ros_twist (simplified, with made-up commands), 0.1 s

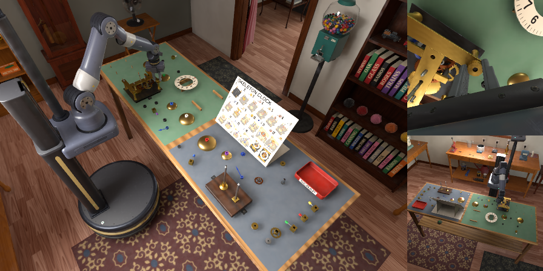R 545 153 106, 0 0 -100, 78 -63 0, 25. Base. Camera 1 -1084 1099, 38 52 -77, 80 -60 -1

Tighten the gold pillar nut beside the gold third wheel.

twist: {linear: {x: 0.000, y: 0.000, z: 0.000}, angular: {x: -0.02, y: -0.02, z: -2.02}}
gripper: {position: 0.016}
cmd_vel: {linear: {x: 0.000, y: 0.000}, angular: {z: 0.00}}
